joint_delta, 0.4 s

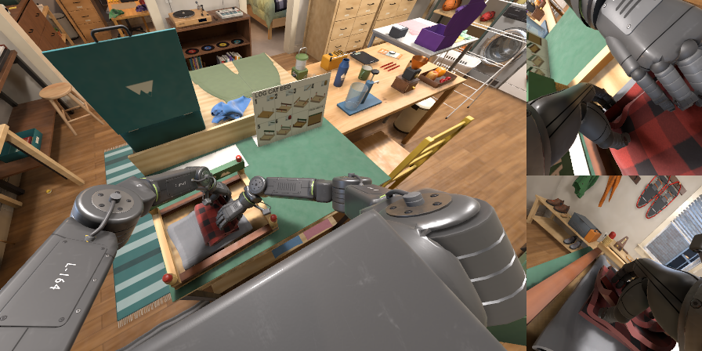R joints 29 32 -66 76 110 -45 -92, 398 -35 895, -2 35 -94, -6 93 35, 47, tips 12 10 104, 17 70 104, 3 67 105, -11 65 102, -23 68 92. L joints 72 -7 -135 43 -52 35 130, 505 -36 894, -2 33 -94, -6 94 33, 48, tips 12 -9 103, 18 -70 104, 4 -68 105, -11 -67 103, -24 -68 92. Torso joints 937. Base. Camera 118 -35 1595, 50 -26 -83, -47 -88 0

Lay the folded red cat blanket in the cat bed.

R500500500500500500500489t501511500i500496501m500498500r500499500l500497500 L500500500500500500499467t502473496i500515499m500507499r500503500l500502499 B500500500
